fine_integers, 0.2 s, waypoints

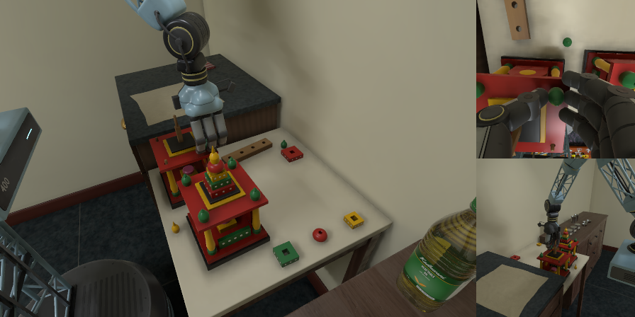R 608 20 947, 0 -1 -100, 7 -100 1, 20, tips 0 -22 175, 30 17 177, 0 21 178, -30 17 177. Base. Camera 504 -579 1364, 24 74 -63, 93 -36 -7
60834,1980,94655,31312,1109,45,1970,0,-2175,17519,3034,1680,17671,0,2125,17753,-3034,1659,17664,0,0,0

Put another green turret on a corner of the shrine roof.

60843,1993,94742,31308,1107,48,2141,0,-2275,17519,3034,1705,17693,0,2225,17753,-3034,1684,17686,13,1,0
